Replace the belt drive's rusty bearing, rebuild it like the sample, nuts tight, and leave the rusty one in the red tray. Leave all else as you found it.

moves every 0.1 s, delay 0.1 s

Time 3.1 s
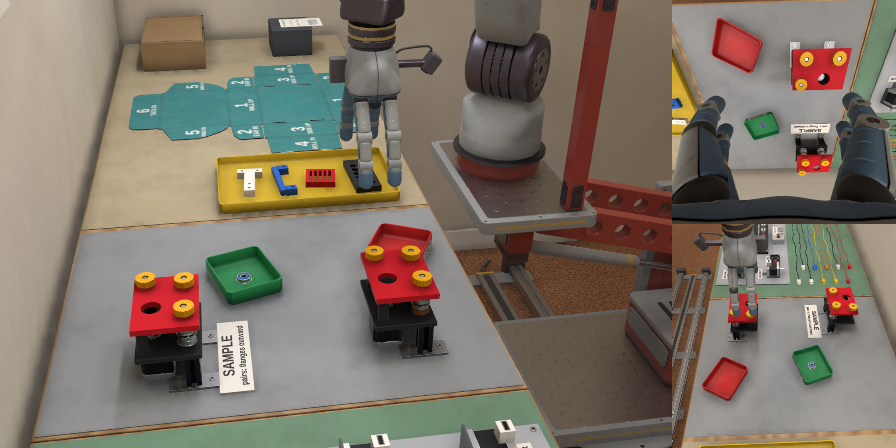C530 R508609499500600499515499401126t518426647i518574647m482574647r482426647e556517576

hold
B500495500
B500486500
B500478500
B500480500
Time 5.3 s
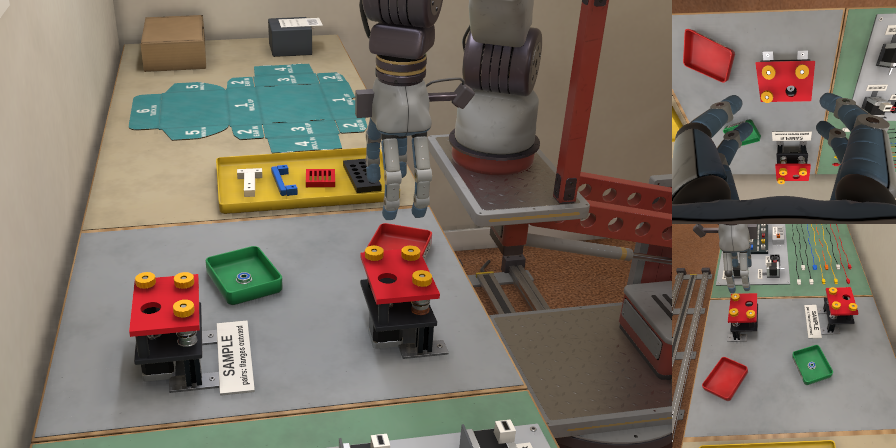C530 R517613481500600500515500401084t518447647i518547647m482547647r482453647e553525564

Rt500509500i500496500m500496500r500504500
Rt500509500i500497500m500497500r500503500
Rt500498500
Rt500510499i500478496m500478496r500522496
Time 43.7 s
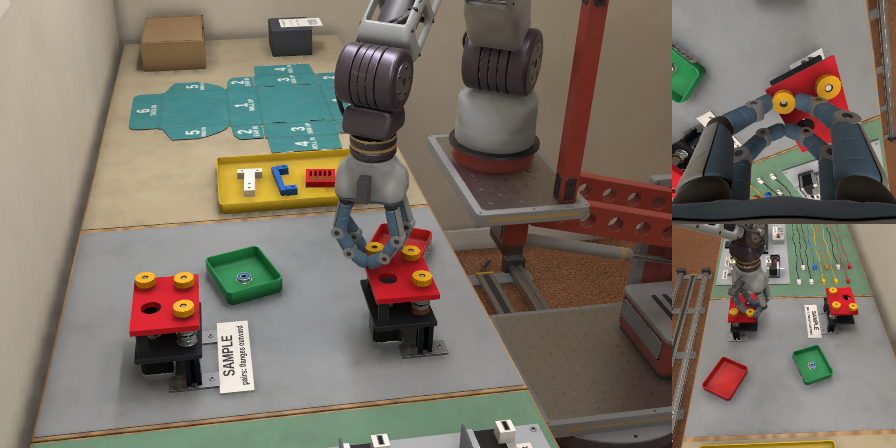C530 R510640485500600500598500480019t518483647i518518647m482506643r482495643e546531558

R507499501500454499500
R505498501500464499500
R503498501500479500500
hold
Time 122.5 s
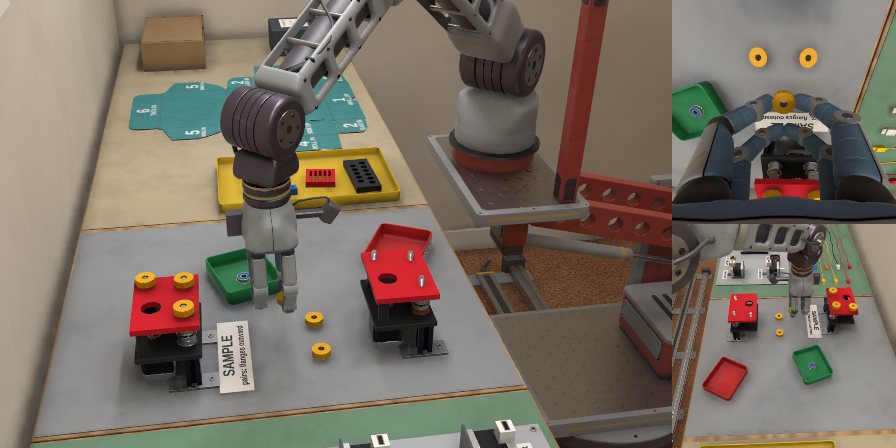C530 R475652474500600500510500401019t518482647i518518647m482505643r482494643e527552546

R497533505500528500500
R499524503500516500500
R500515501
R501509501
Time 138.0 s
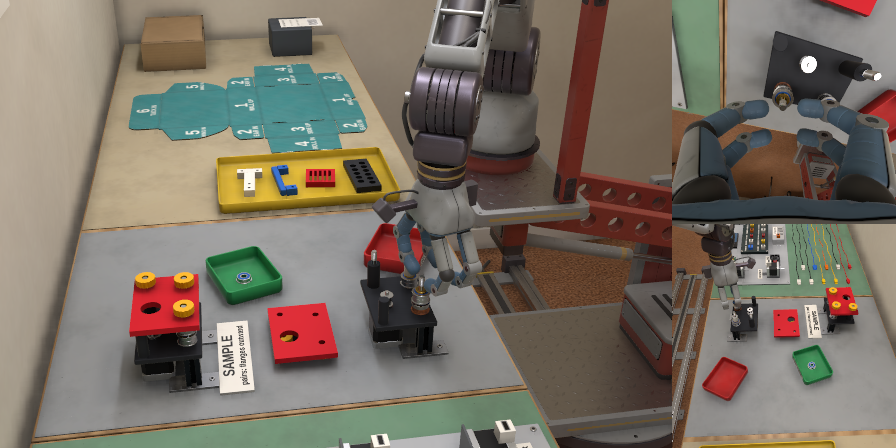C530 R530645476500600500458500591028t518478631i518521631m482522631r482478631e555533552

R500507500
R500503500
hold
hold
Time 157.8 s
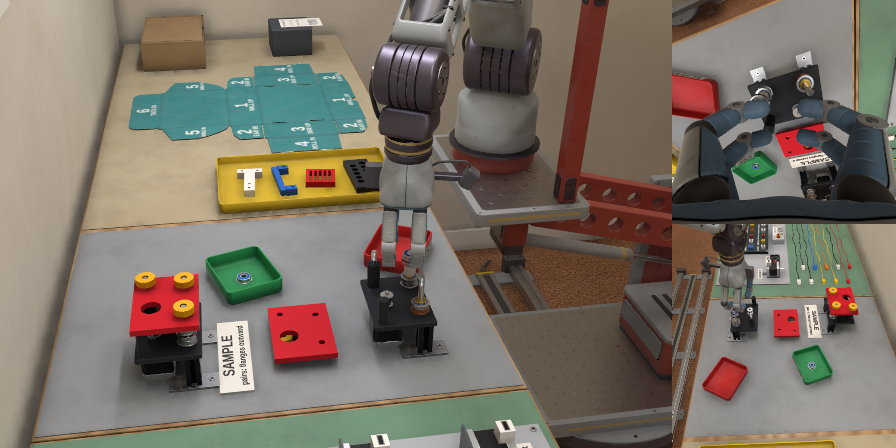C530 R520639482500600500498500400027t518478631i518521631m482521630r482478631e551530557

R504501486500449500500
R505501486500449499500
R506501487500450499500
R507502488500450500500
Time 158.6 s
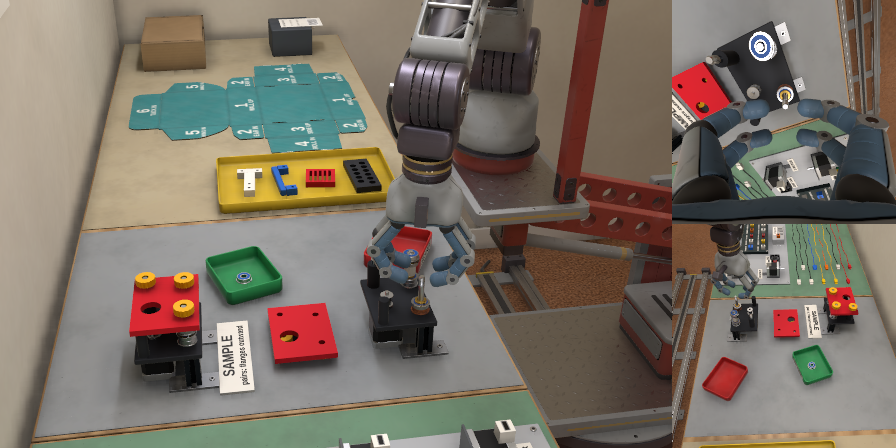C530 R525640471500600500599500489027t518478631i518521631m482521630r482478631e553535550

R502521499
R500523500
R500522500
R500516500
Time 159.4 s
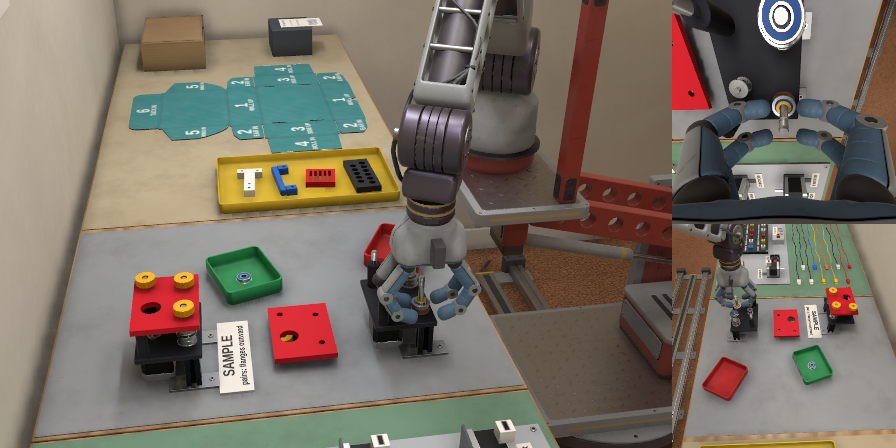C530 R526653470500600500599500516024t518480631i518520631m482520631r482480631e552540545

Rt500498500i500500499m500494500r500505500
Rt500498499i500500499r500505500
Rm500495499r500505500
Rm500494500r500505500
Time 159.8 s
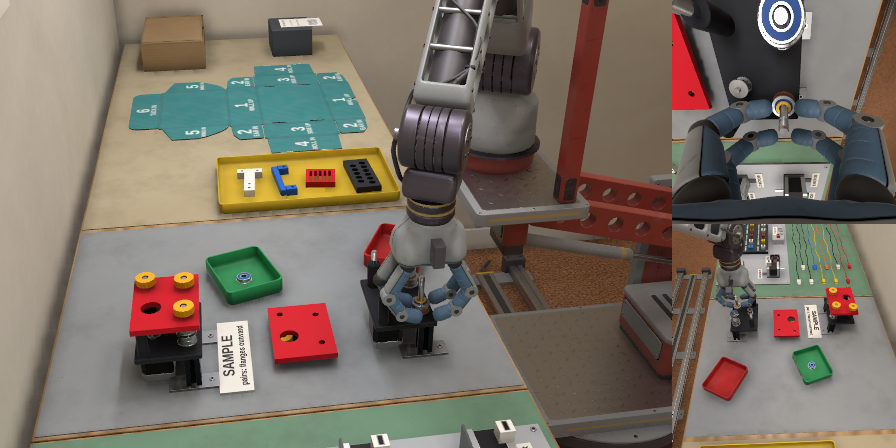C530 R526653470500600500599500515022t518481631i518518630m482514631r482486631e552540545

Rr500505500
Rm500495500r500505500
Rm500495500r500505500
Rt500503500i500498500m500498499r500502499
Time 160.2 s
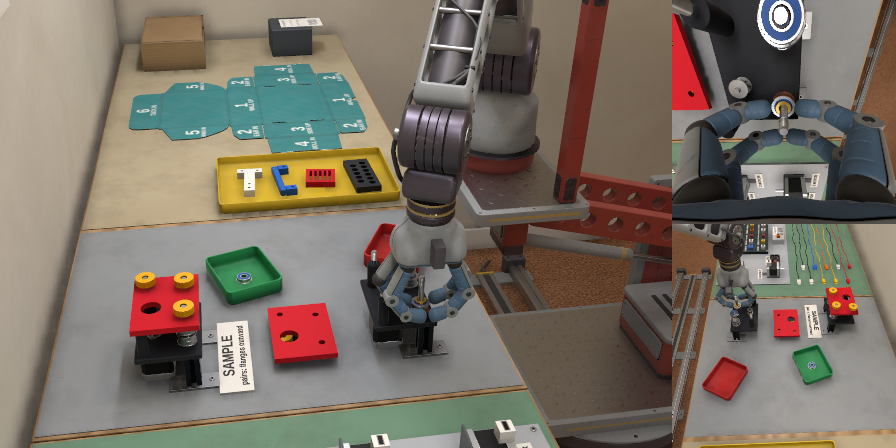C530 R526653470500600500599500515022t518480630i518518630m482509631r482492631e552540545

Rt500506499i500494498m500495497r500504497
Rt500507498i500492497m500494496r500506496
Rt500505498i500494498m500495497r500504497
hold
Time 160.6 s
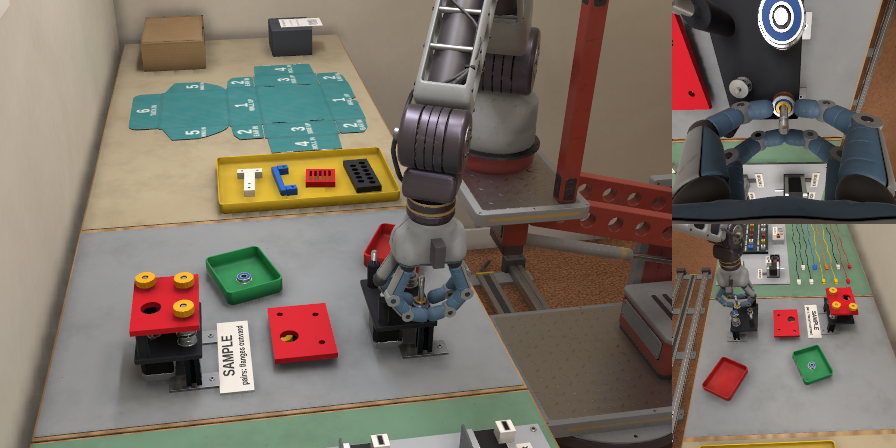C530 R526653470500600500599500515018t518483630i518517630m482506630r482494630e552540545

Rt500503499
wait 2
R500498500
R500493500
R500486500
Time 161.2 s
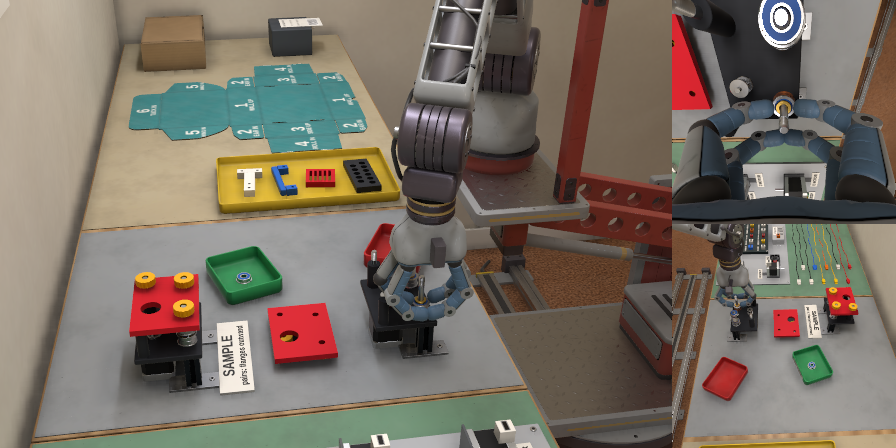C530 R526653470500600500599500516018t518483631i518517630m482506630r482494630e552540545

R500480500
R500478500
R500478500
R500483500
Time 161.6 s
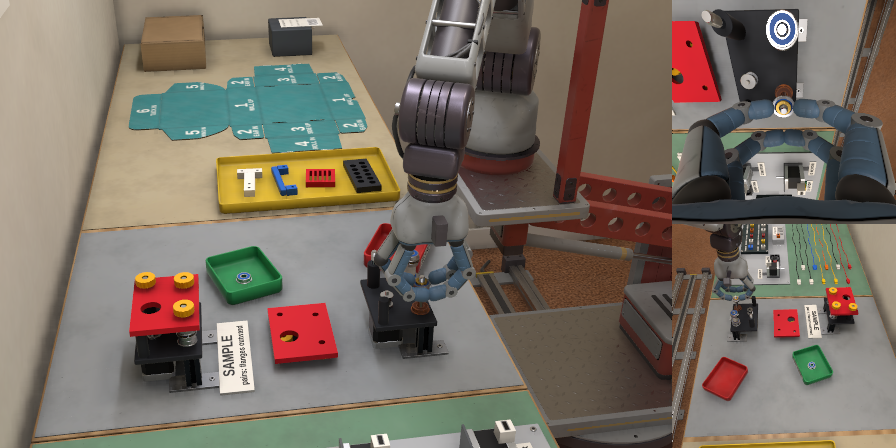C530 R526644470500600500599500516018t518483631i518517630m482506630r482494630e553537548

R500489500
R500493499
R499495500500501500500
R493494506500507500500
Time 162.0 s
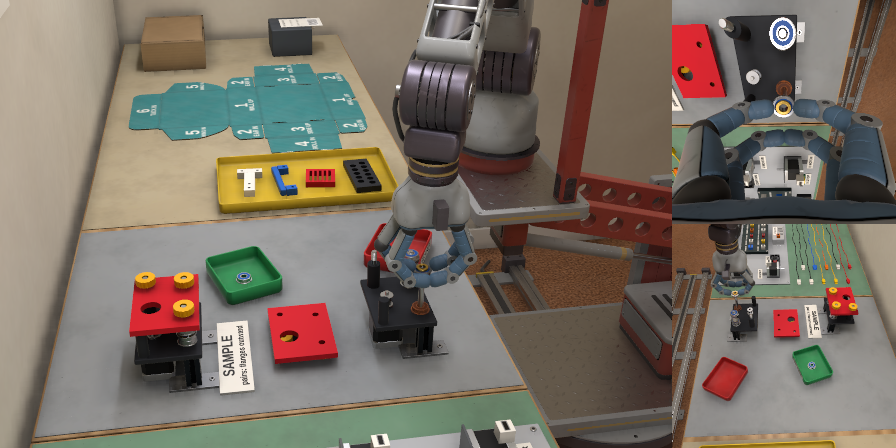C530 R526640469500600500599500515018t518483631i518517630m482506630r482494630e553535549

R485493513500516500500
R475495522500531500500
R468499528500543500500
R467501530500544500500
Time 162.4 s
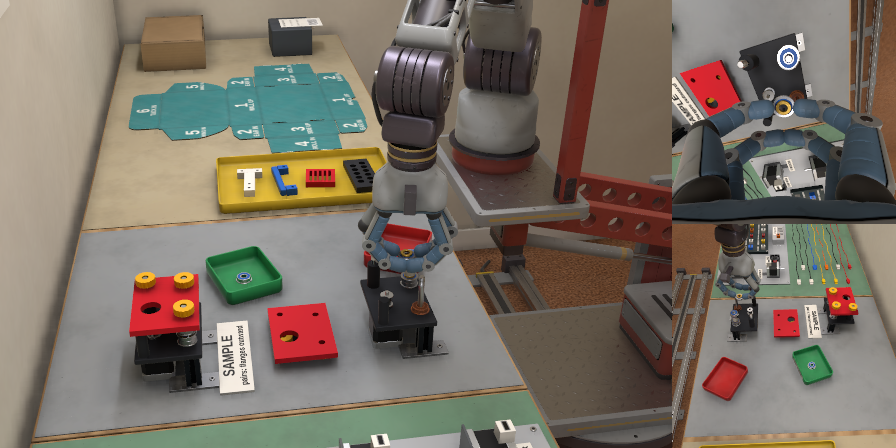C530 R518638476500600500598500482018t518483631i518517630m482506630r482494630e551533553

R472504527500537500500
R481505518500524500500
R491507509501512500500
R497505503
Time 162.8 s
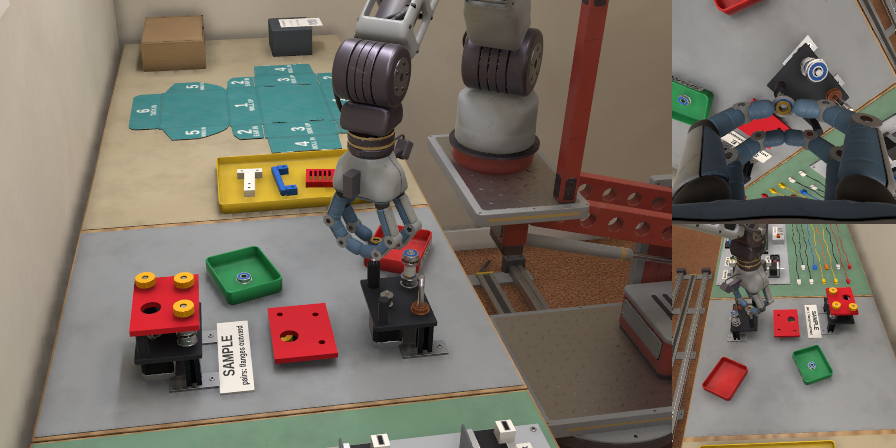C530 R508639486501600499580499440018t518483631i518517630m482506630r482494630e546530559

R499502501
hold
hold
hold
R500501500500503501500
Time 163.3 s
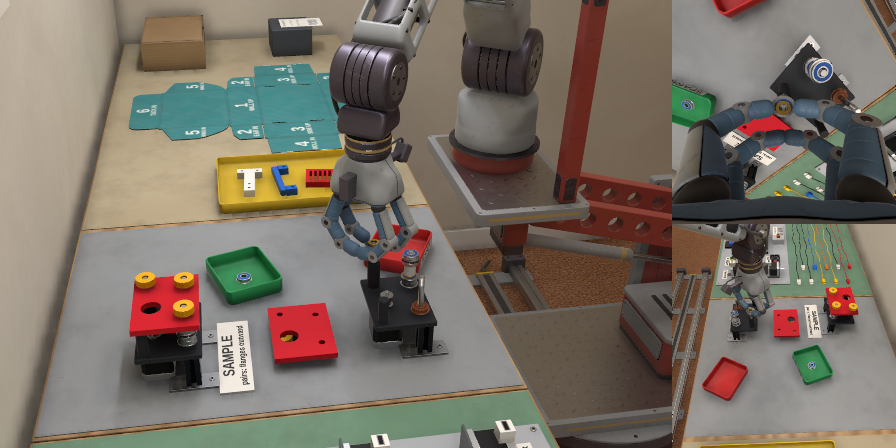C530 R508640487500600500579500439018t518483631i518517630m482506630r482494630e546531559

R500503500500505501500
R501503500
R500503500
R500502500
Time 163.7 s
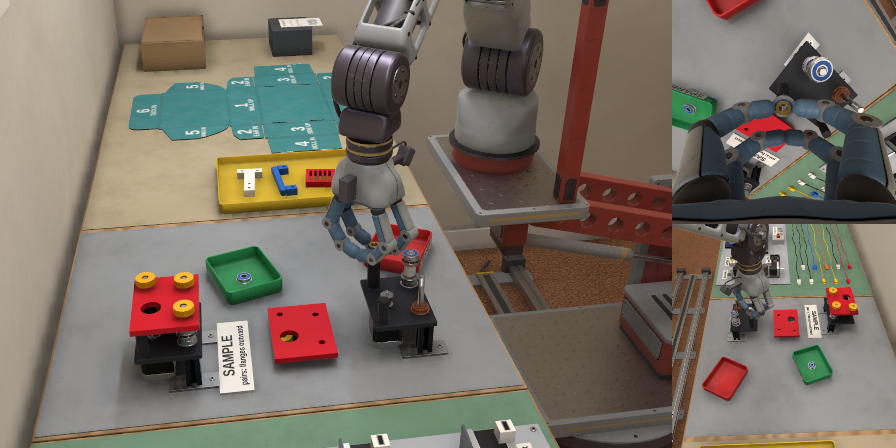C530 R508641486500600500576500435018t518483631i518517630m482506630r482494630e546531558

R500502500
R500502500
R500502500
hold
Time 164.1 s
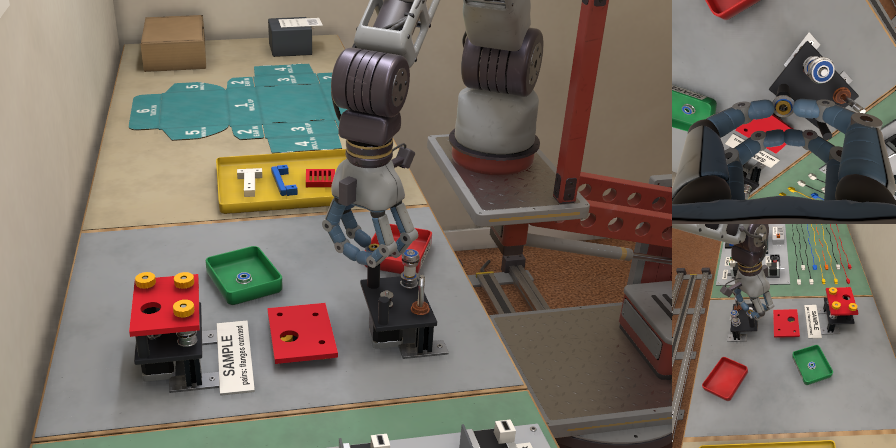C530 R508642487500600500576500436018t518483631i518517630m482506630r482494630e546531558

hold
R500504500
R500508500
R500510500
R500508500i500496498m500497498r500503498
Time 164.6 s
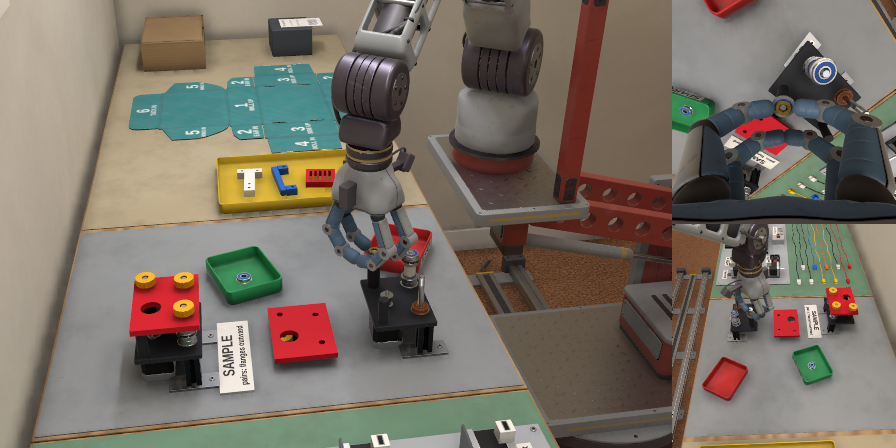C530 R508644486500600500576500436018t518483631i518517630m482506630r482494630e545532557

R500505500t500501500i500499500m500499500r500501500
R500502500t500499500i500501500m500501500r500499500
hold
Rt500499500i500502500m500501500r500499500
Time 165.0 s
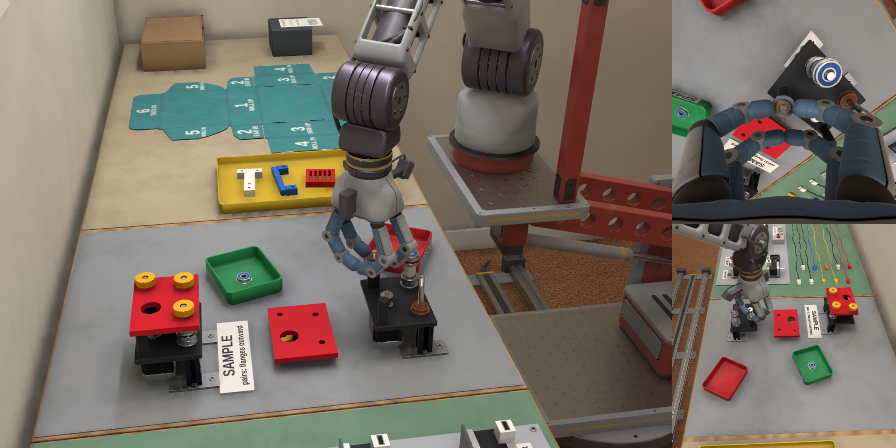C530 R508646486500600500576500436018t518483631i518517631m482507630r482493630e545533557

Rt500498500m500501500r500499500
Rt500497500i500504500m500507500r500493500
Rt500494500i500507500m500513500r500487500
Rt500496500m500513500
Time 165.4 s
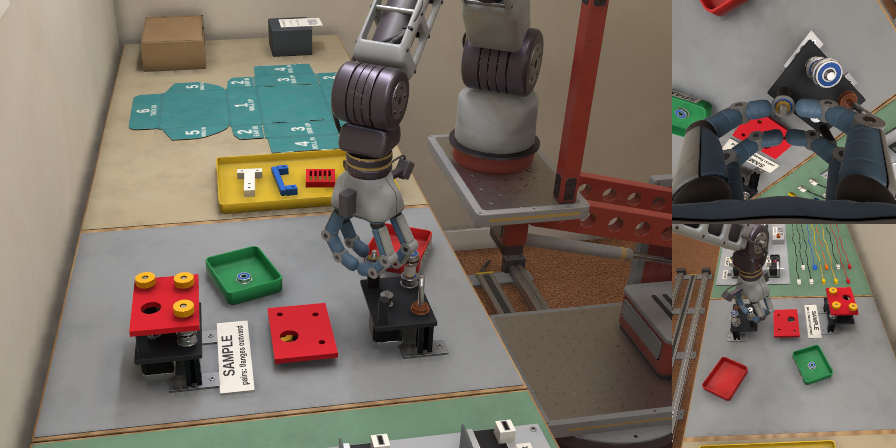C530 R508646486500600500576500436024t518480631i518520631m482510630r482489630e545533557

Rt500499500i500503500
hold
Ri500498500
Ri500497500
hold
Rr500499500
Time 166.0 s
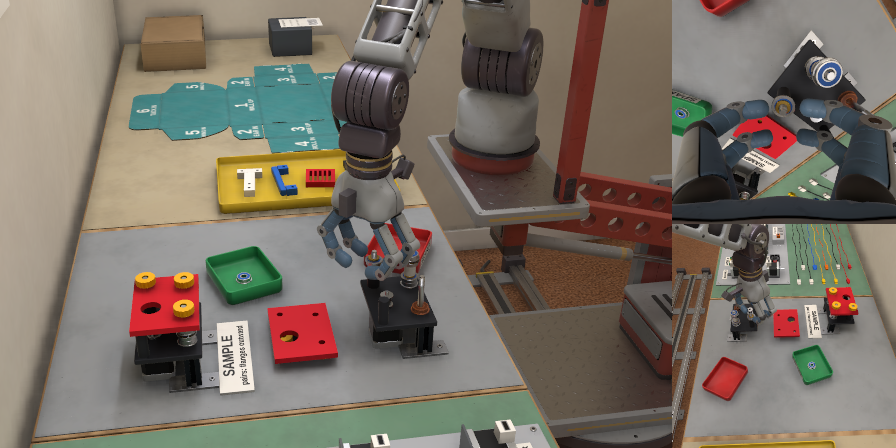C530 R508646486500600500576500436029t518478631i518523631m482522630r482479630e545533557

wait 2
R500492500t500499500i500501500m500501500r500499500
R501484499500498500500
R507482493500486499500
R514487486500472499500
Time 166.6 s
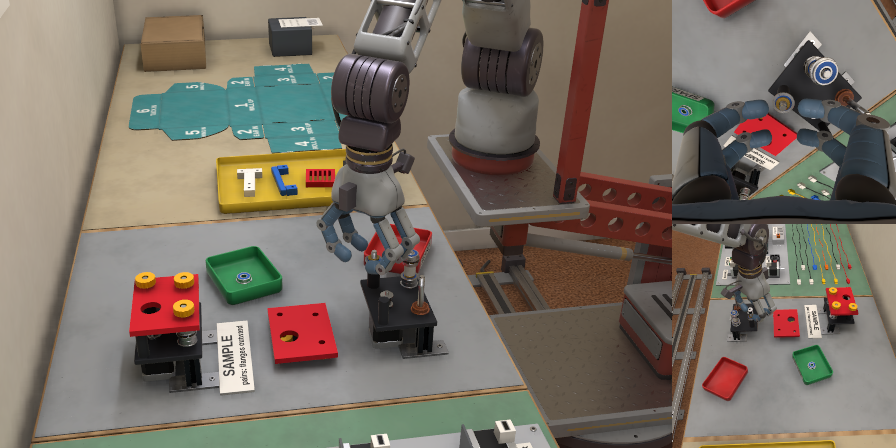C530 R508643486500600500577500436029t518477631i518522631m482522630r482478630e546532558

R519492483500461500500
R521496483500455500500
R522498483500452499500
R522500485500451499500
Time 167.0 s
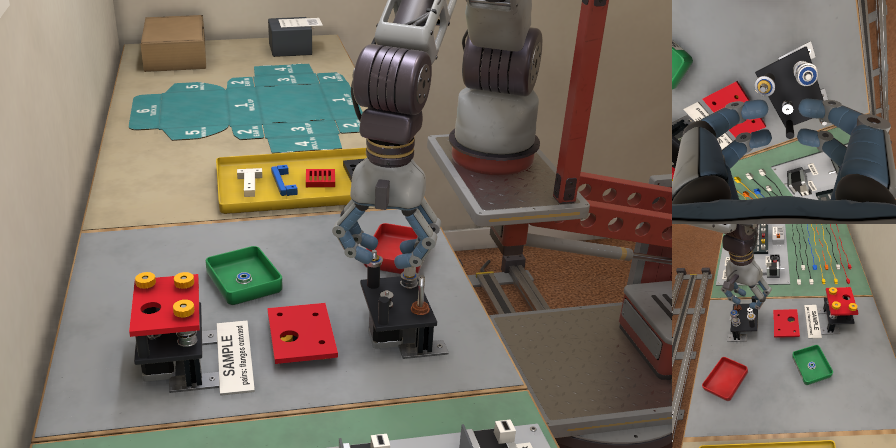C530 R515639480500600500599500483030t518477631i518523631m482522630r482478630e549532556

R522501486499451500500
R522503487499453500500
R520506489500458499500
R516512490500465499500
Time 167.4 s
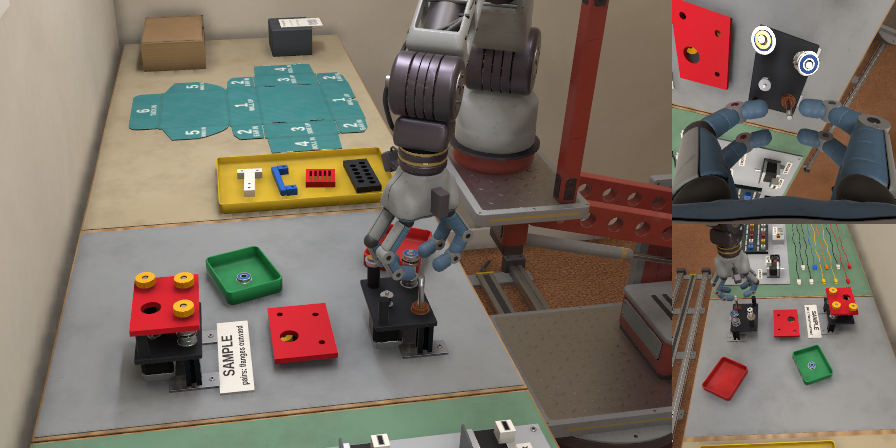C530 R524639474499600500586501552030t518477631i518523631m482522630r482478630e553533553

R509520494500479500500
R504528498500492500500
R500531501
R500529501
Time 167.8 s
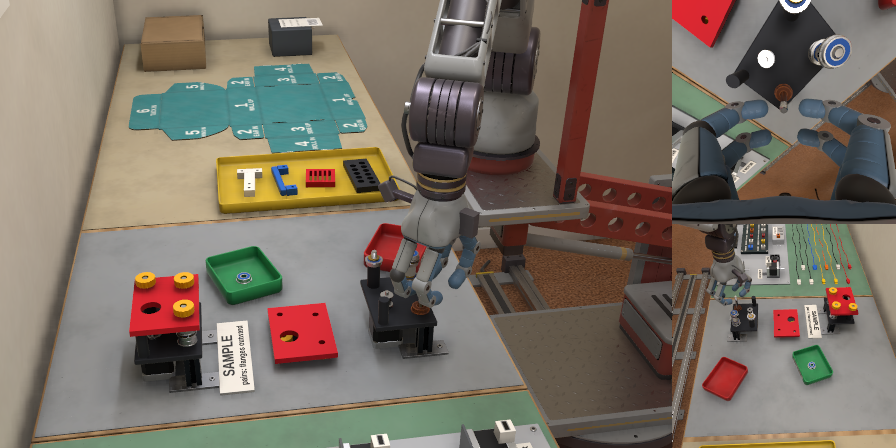C530 R529647471500600500563500577030t518477631i518523631m482522630r482478630e554537548

R500522500
R500513500t500503500i500498500m500498500r500501500
R500506500t500506500i500495500m500495500r500505500
Rt500505500
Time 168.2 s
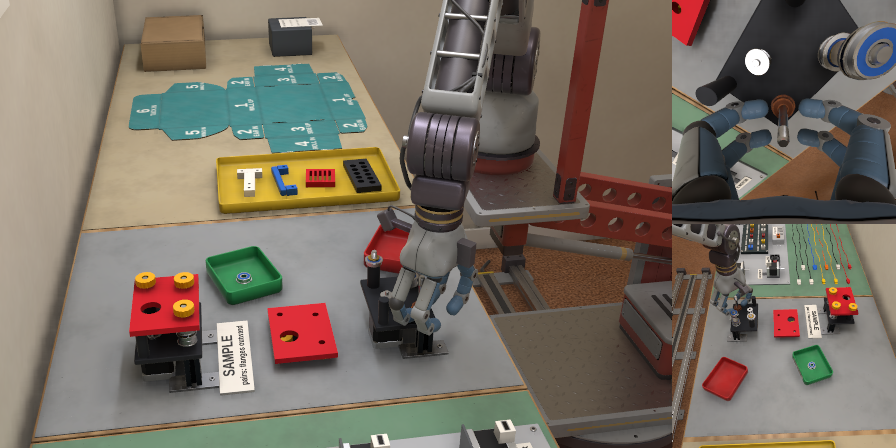C530 R529657471500600500563500577029t518478631i518523631m482522630r482478630e553540544

R500502501i500495500m500495500r500505500
Rt500497500i500495500m500495500r500505500
Ri500501500m500495500r500505500
Rm500495500r500505500
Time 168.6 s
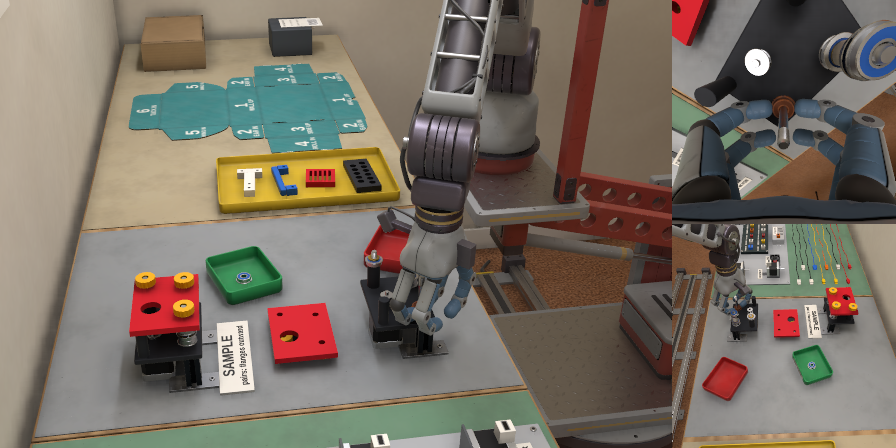C530 R529657471500600500563500577020t518481630i518518630m482516630r482483630e553540544

Rm500495500r500505500
Ri500501501m500495500r500505500
Rm500495500r500505500
Rm500495500r500505500
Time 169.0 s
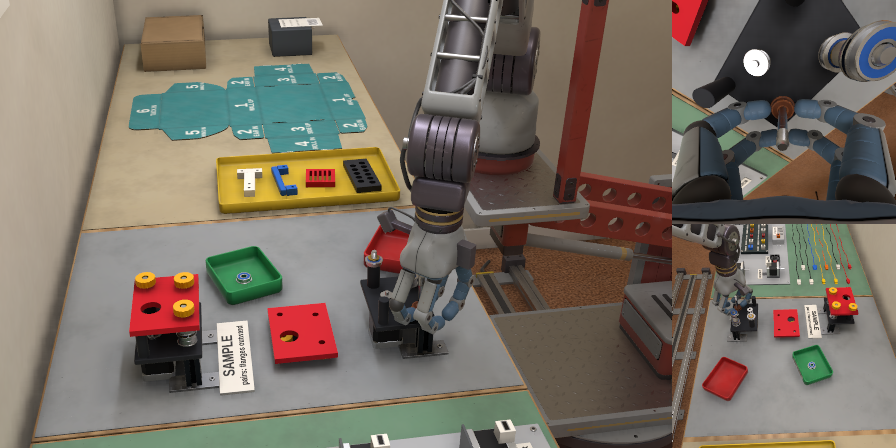C530 R529657471500600500564500577022t518480629i518518630m482511630r482489630e553540544

Rm500495500r500505500
Rt500503501i500499500m500499499r500501499
Rt500505500i500496499m500497497r500503497
Rm500497497r500503497
Rt500505499i500494498m500495497r500505497
Rr500504498
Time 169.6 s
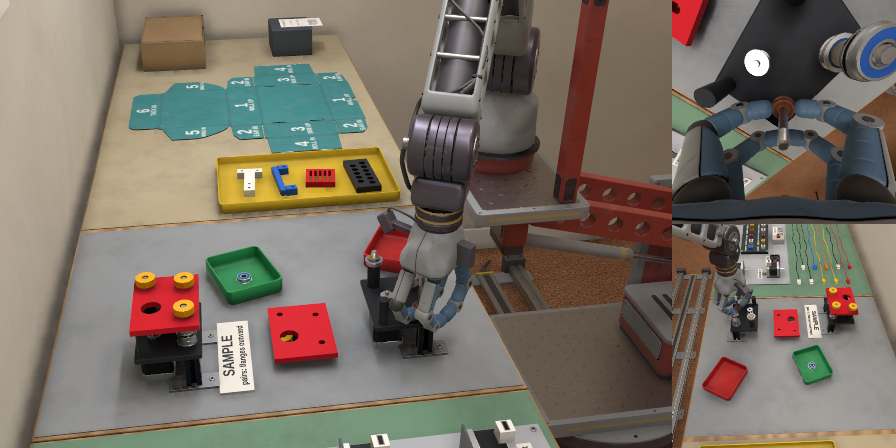C530 R529657471500600500563500577019t518483630i518517629m482506629r482494629e553540544

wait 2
R500500500
R500499500
hold
R500499501
R500498501
R500497500
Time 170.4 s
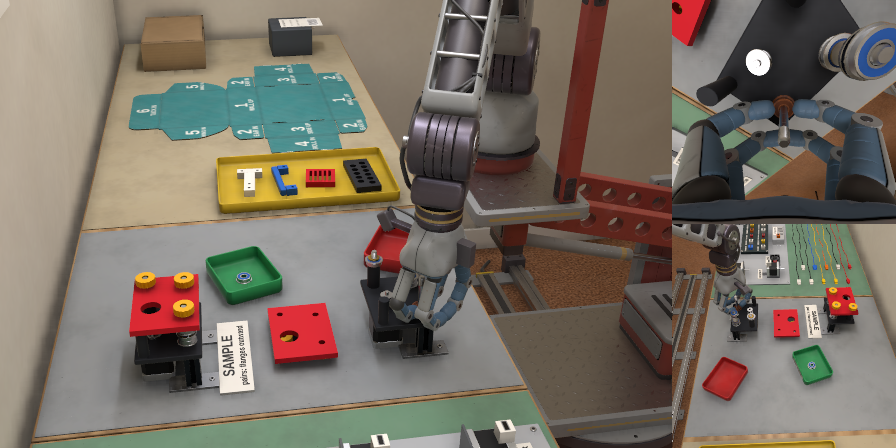C530 R529656471500600500563500577017t518484630i518516630m482506629r482494629e553540545

R500494500
R500489500t500504498i500495498m500495498r500506498
R500484500
R500482500
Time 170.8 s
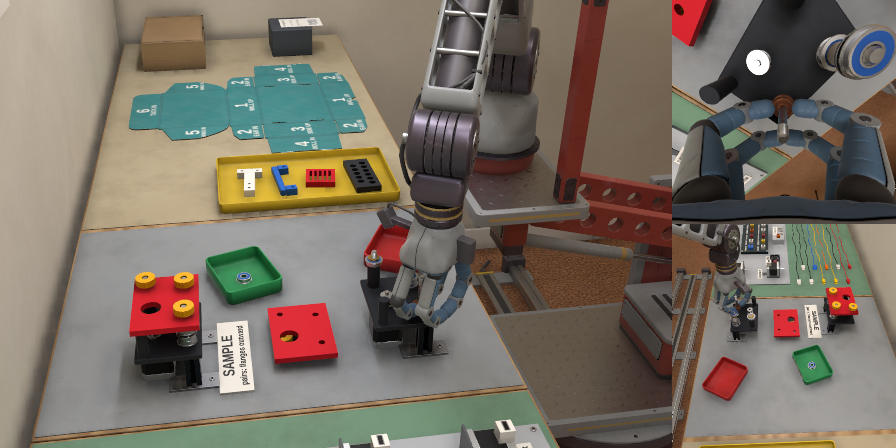C530 R529655471500600500563500577016t518484631i518516631m482506629r482494629e553539545

R500479500t500505498i500494497m500493498r500506498
R500479500
R500481500
R500482500t500506497i500493496m500493497r500507497
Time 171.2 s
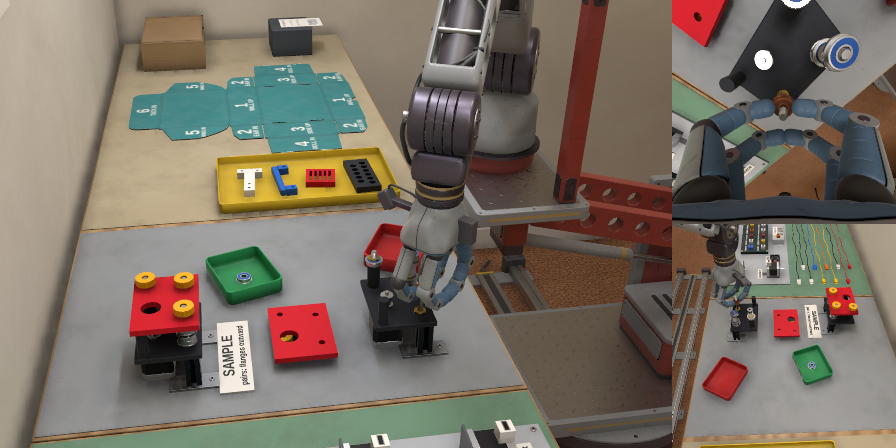C530 R529648471500600500564500577016t518484632i518516632m482506631r482494631e554536548

R500482500
R500483501500501501500
R499486507501506501500
R498491516501513500500
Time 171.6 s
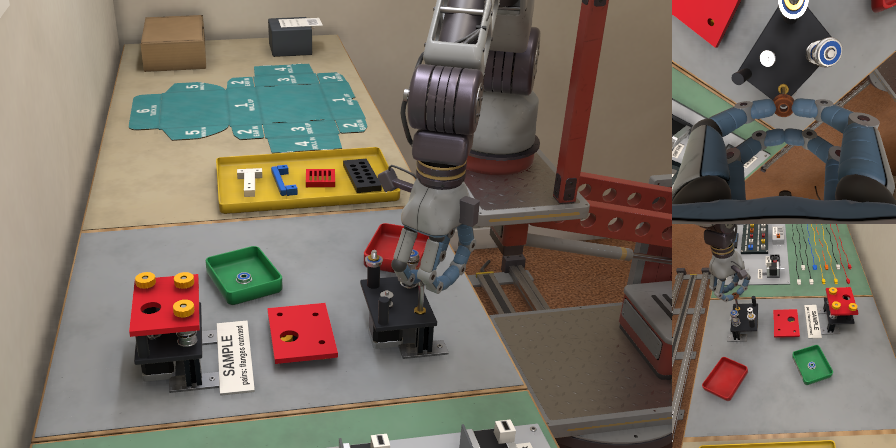C530 R529641471500600499564501577015t518485632i518516632m482506631r482494631e555534551

R496498528500524500500
R495500536500534500500
R495499540500542500500
R494499540501547500500
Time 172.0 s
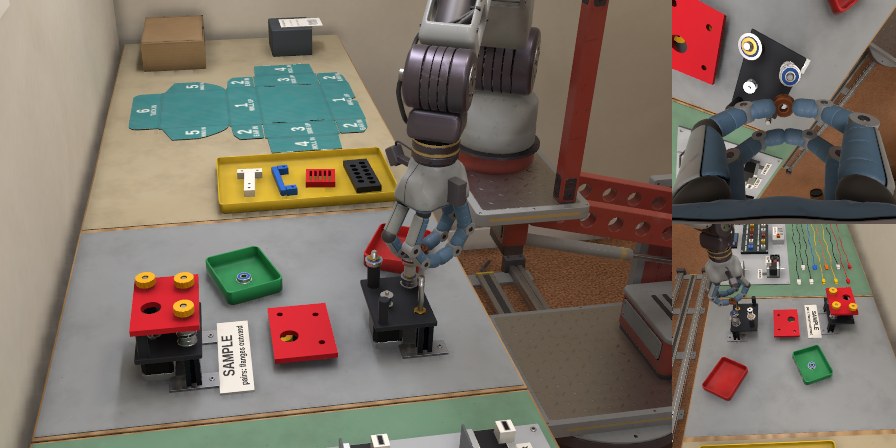C530 R528639482500600500585500552015t518485632i518516632m482506631r482494631e555528558

R494499539501549501500
R494500537501549501500
R495500536500549500500
R494502536500549500500
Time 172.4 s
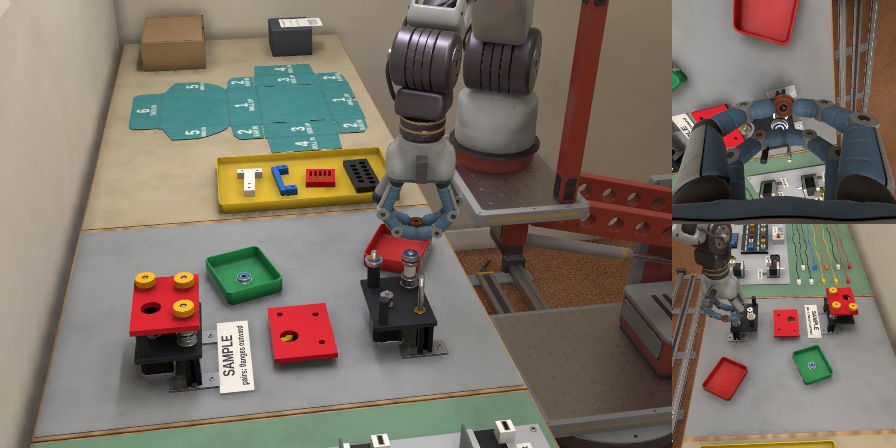C530 R525638498500600500599500484015t518485632i518516632m482506631r482494631e556522569

R495504537501549500500
R495506536501550501500
R496510536500550501500
R496515536500549500500
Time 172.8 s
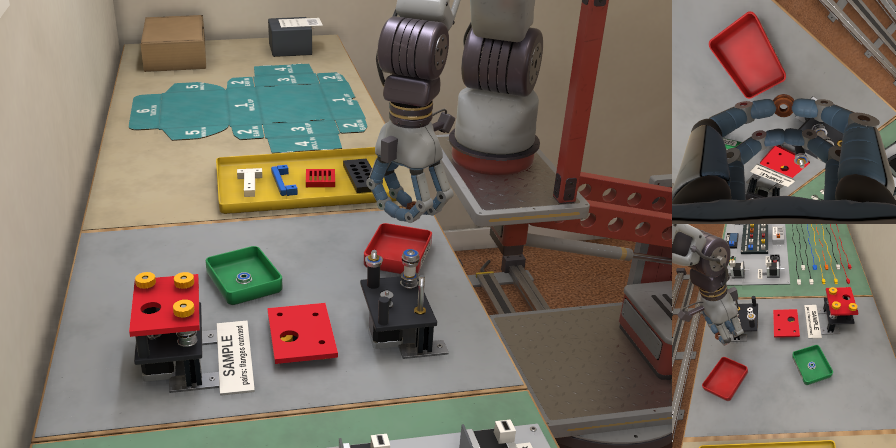C530 R523640514500600500563500423015t518485632i518516632m482506631r482494631e556518579

R496523534500548500500
R497530529501546500500
R499532521501539500500
R500530512500529500500
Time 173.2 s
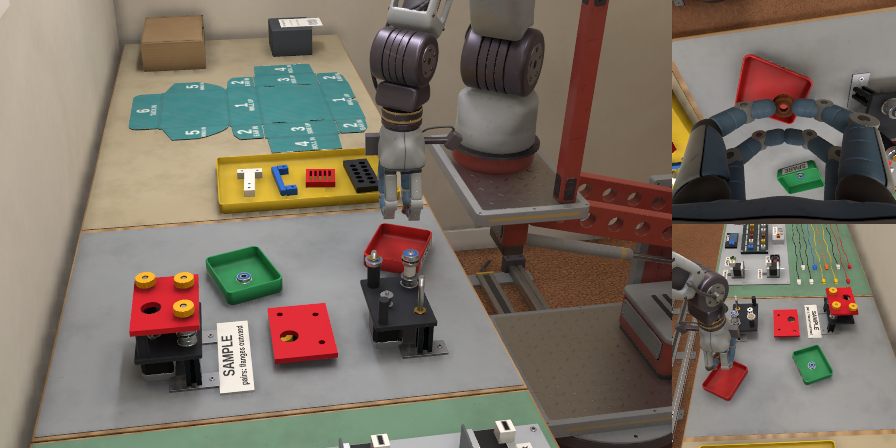C530 R521649528500600500498500400015t518485632i518516632m482506631r482494631e555517582

R500522506500518501500
R500514502500509500500
R500506500500503500500
hold
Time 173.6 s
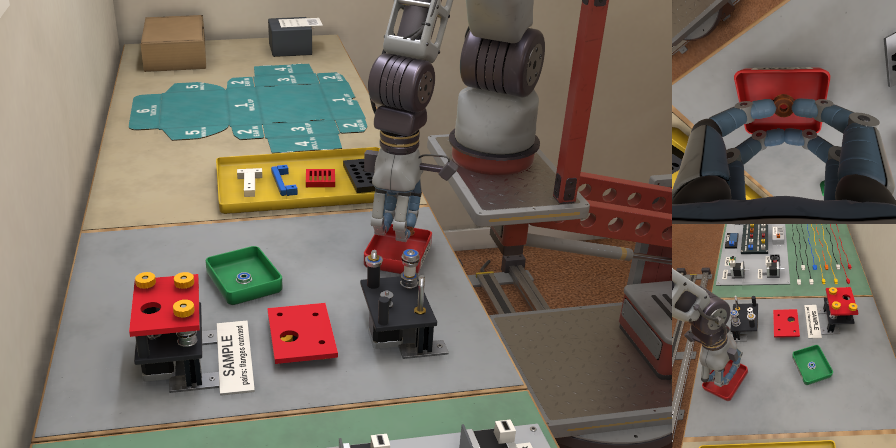C530 R521659532500600500468500405015t518485632i518516632m482506631r482494631e551520577

hold
hold
hold
R500508501
R501517502
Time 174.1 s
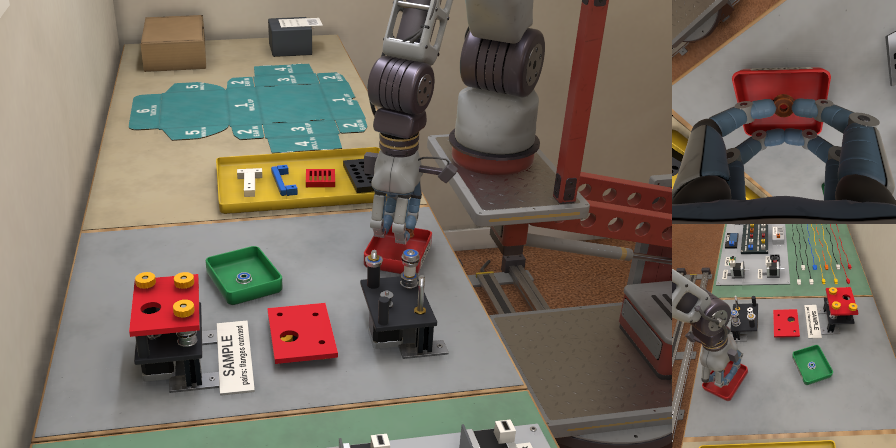C530 R521660532500600500468500405015t518485632i518516632m482506631r482494631e550520577

R501521502
R500518500
R500513500
R500508500i500492496m500492496r500508496
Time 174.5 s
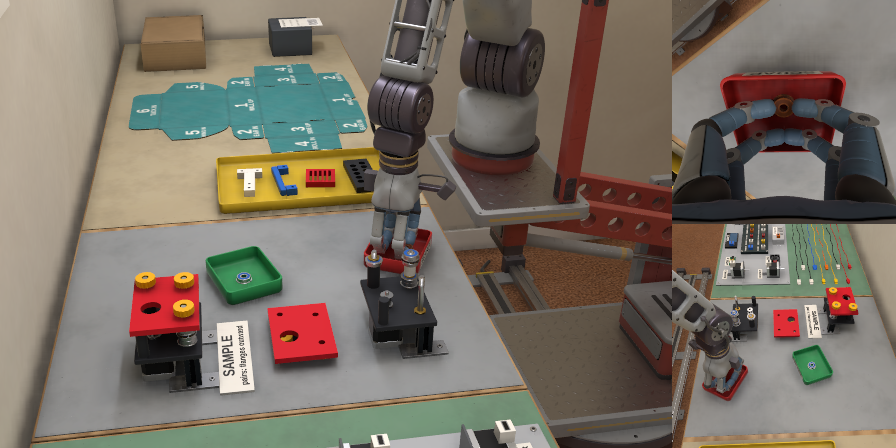C530 R521668532500600500468500405015t518485632i518516632m482506631r482494631e547523571

R500504500t500504497i500495497m500497497r500503497
Rt500499498i500499498m500506499r500494499
Rt500497498i500503499m500513499r500488499
Rt500496499r500488500
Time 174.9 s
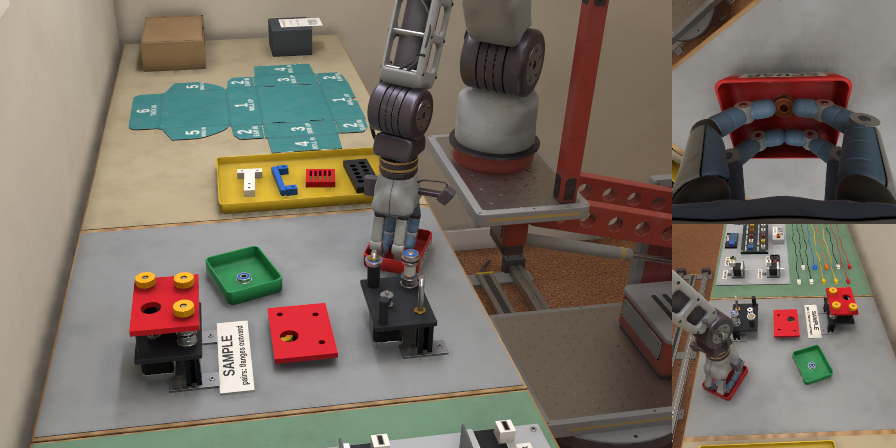C530 R521670532500600500468500405016t518484631i518516631m482508630r482492630e546524570

Ri500504500
hold
Rt500498500
Ri500503501m500502501
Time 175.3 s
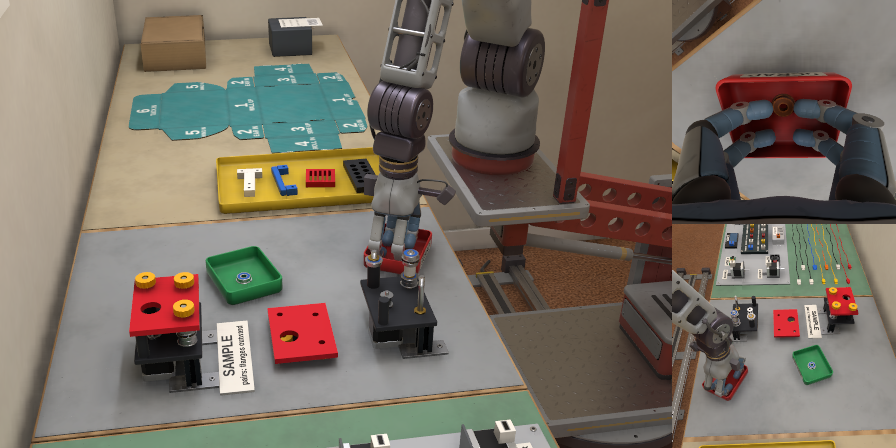C530 R521669532500600500468500405020t518482630i518518630m482517630r482482630e546524570

Rt500497501r500498500
Rm500503501
Ri500504501
hold
Rt500497502m500503501
hold
Rr500498501
Rm500503501
hold
Ri500504502m500504501
R500498500
R500495500t500496501i500505502
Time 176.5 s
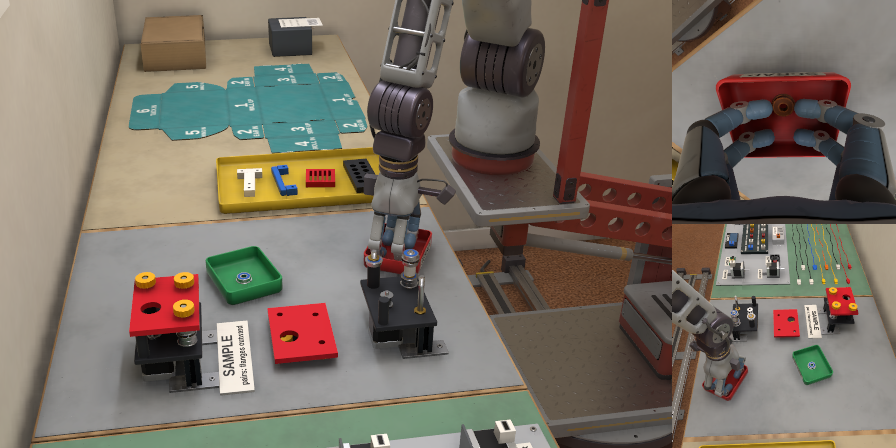C530 R521669532500600500468500405021t518481631i518518630m482518631r482481631e546524570

R500489500i500504501
R499484500t500499500i500501500m500500499r500501500
R492483497500498500500t500502499i500498499m500498499r500501500
R483485494500495500500t500503499i500497499
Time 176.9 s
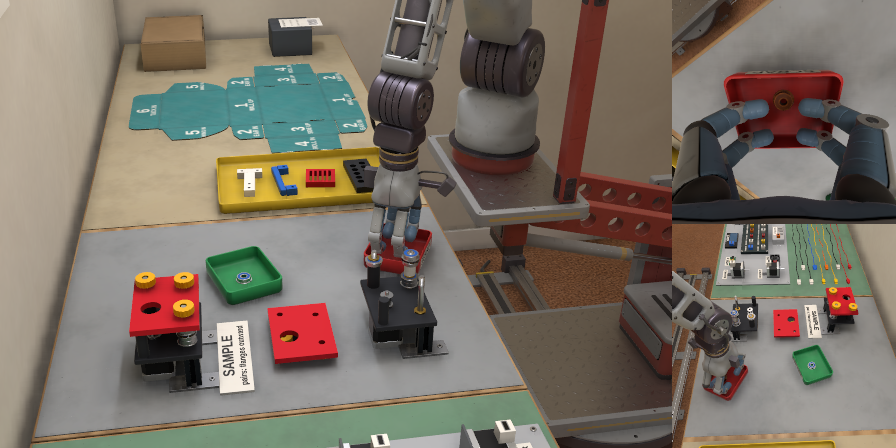C530 R521665532500600500468500405029t518478632i518523632m482522631r482480631e548522573

R471489491500491500500i500497499
R461492488500488500500
R453496485500484500500
R450497483500481500500
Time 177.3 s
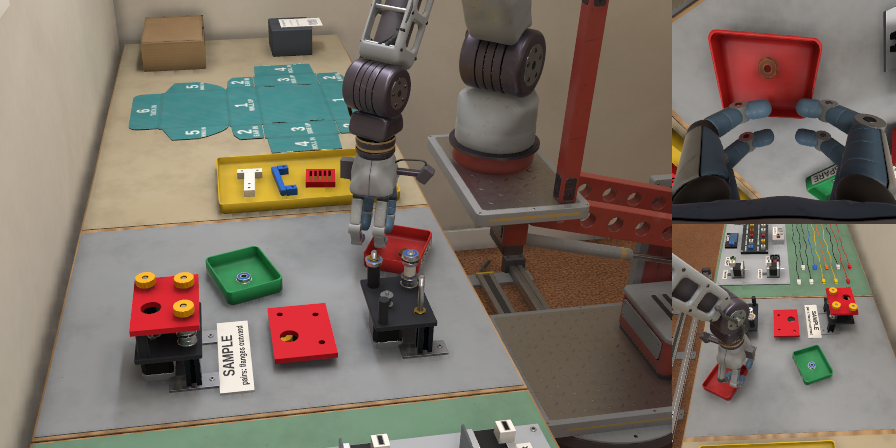C530 R510660528500600500479500402024t518480631i518520631m482520630r482481631e545523574

R449499482500479501500
R449500482500479503500
R449500483499479505500
R450500483498479507500
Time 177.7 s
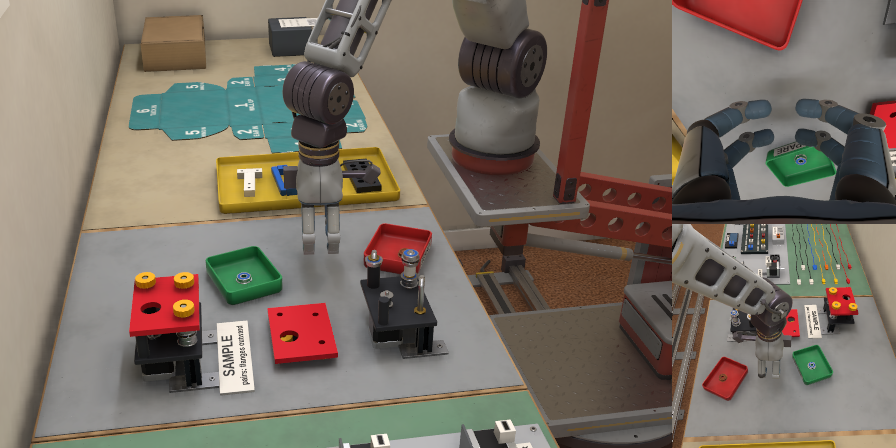C530 R488659521499600500509500400023t518480631i518520631m482520630r482481631e534529570

R451500483498480508500
R454502484497483509500
R461503487496487509500
R469503490497491508500
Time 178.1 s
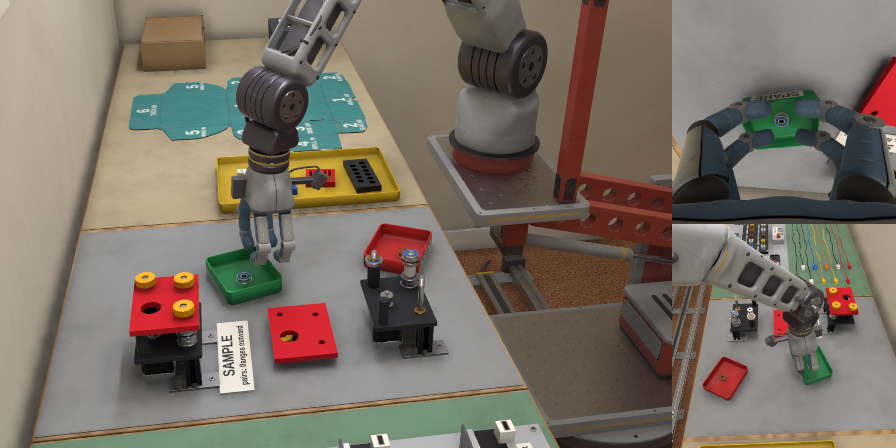C530 R467659514489599495537500407023t518480631i518520631m482520630r482481631e525536567

R480504494498495506500
R489505497498497503500
hold
R499501499499500501500
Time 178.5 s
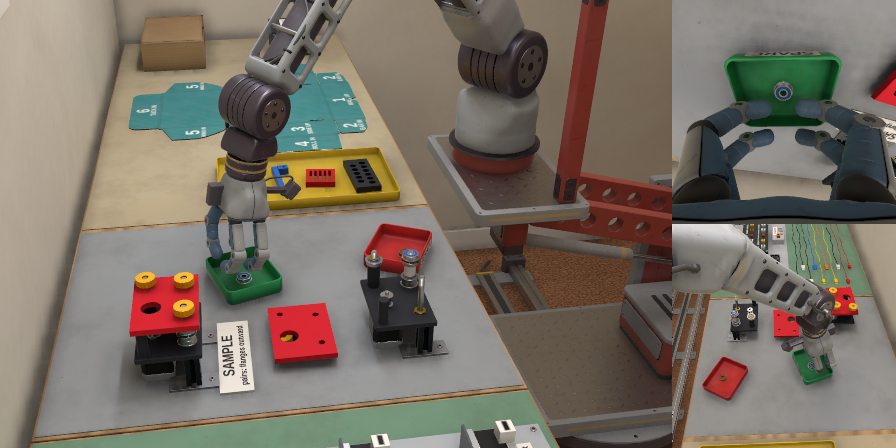C530 R457661511481598491546500411023t518480631i518520631m482520630r482481631e522539566

hold
R500500500
hold
hold
R501505501500501500500m500499500
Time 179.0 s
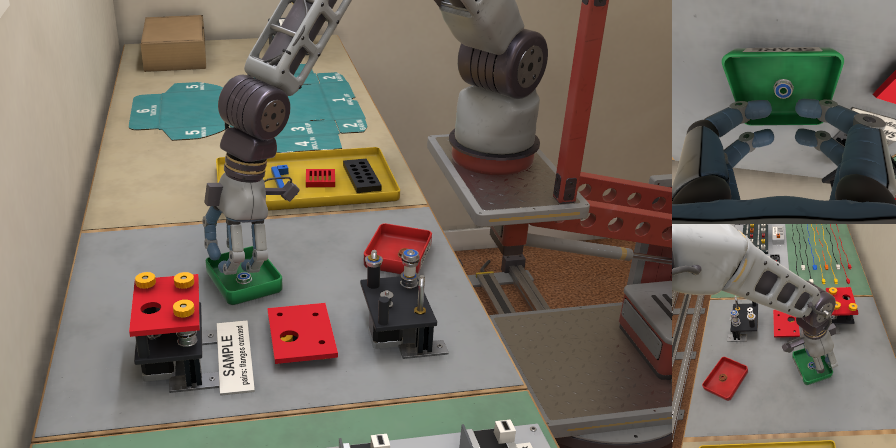C530 R457661511481598490546500411023t518480631i518520631m482520630r482481631e522538566

R501511501t500501499i500497498m500497499r500503498
R501515501500501500500t500501500i500499500m500499500r500501500
R501514500
R500511500r500499501
